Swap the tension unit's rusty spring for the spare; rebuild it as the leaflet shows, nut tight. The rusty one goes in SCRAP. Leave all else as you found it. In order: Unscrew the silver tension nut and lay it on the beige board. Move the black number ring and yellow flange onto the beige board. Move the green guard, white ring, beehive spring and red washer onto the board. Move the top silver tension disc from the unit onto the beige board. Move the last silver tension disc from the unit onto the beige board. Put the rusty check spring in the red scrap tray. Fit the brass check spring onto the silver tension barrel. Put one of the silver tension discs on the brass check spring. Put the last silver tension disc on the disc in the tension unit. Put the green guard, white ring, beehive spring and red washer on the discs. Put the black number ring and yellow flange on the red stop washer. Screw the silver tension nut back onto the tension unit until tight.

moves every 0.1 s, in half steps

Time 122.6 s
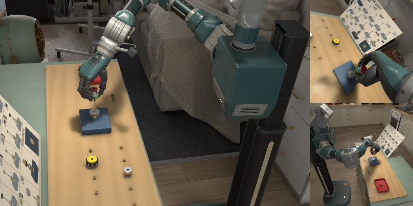C535 R461689525500600500426500432031t516523624i524568625m507570626r490542558l478541552e507628618

R502510498
hold
hold
hold
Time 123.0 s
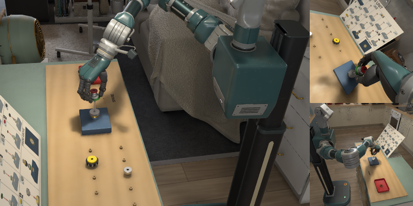C535 R461691525500600500426500432031t516523624i524568625m507570626r490542558l478541552e506628618

R502506498
R502512498
R504516498
R504516498
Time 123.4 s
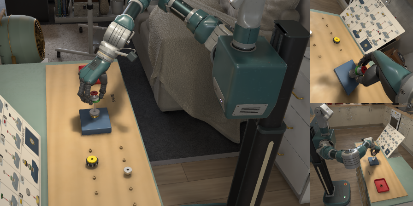C535 R461694525500600500426500432031t516523624i524568625m507570626r490542558l478541552e506629618

R502516498
R502514498
R502516498
R502520498e498506502
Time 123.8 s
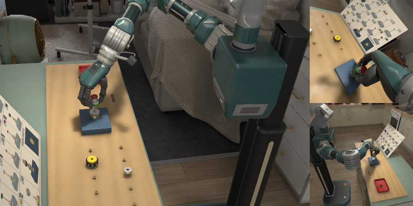C535 R461697525500600500426500432031t516523624i524568625m507570626r490542558l478541552e505631618

R502532498e494510498
R504540498t501506499i499497499e492516498
R504534498t500502500i500499500m500499500e494516500
R502522498t500499500i500501500m500501500
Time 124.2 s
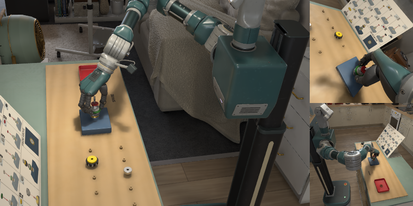C535 R461705525500600500426500432032t516522625i524569625m507570626r490542558l478541552e504633617

R502510498t500499500i500502500m500502500
Rt500498500i500502500m500502500
Rt500498500i500503500m500503500
Rt500495500i500506500m500506500r500500501l500500501
